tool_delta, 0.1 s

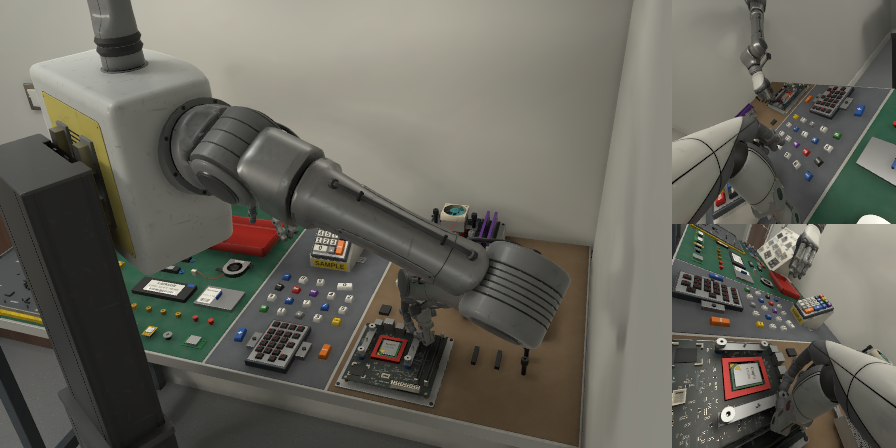R 104 844 976, -1 100 0, -42 0 91, 1, tips 18 38 122, 21 61 123, 7 48 68, -11 47 60. L -215 747 1274, 0 100 0, -76 1 65, 104, tips 9 10 133, 25 -112 135, 7 -113 135, -11 -113 131. Base. Camera 880, -4 51 86, 100 7 0

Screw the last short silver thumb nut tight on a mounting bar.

R501498500498499545499t501512495i501487493m500500500r500500500 L501499500500500500500 B500500500
